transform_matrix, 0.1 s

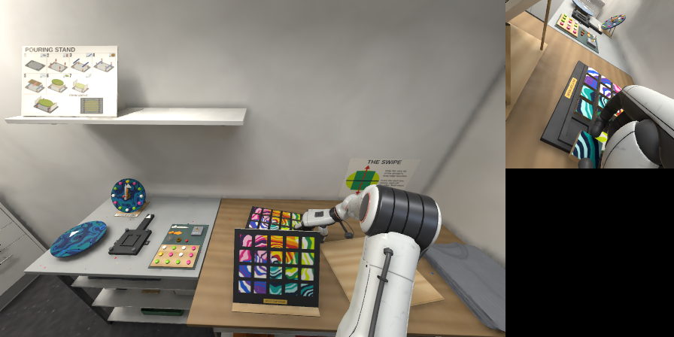R 600 -106 58, 4 4 -100, 34 94 5, 22, tips 24 37 155, 24 97 157, 9 64 90, -14 61 80, -31 59 72. Base. Camera 32 158 792, 87 2 -50, 3 -100 0
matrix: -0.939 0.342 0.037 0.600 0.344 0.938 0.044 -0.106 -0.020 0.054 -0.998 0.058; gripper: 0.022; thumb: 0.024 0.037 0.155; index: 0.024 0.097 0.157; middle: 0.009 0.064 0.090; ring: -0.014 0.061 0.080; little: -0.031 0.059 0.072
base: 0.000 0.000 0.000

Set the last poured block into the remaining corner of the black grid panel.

matrix: -0.970 0.242 0.038 0.605 0.244 0.968 0.066 -0.065 -0.021 0.073 -0.997 0.049; gripper: 0.007; thumb: 0.025 0.047 0.152; index: 0.025 0.088 0.154; ring: -0.014 0.062 0.079; little: -0.031 0.059 0.073
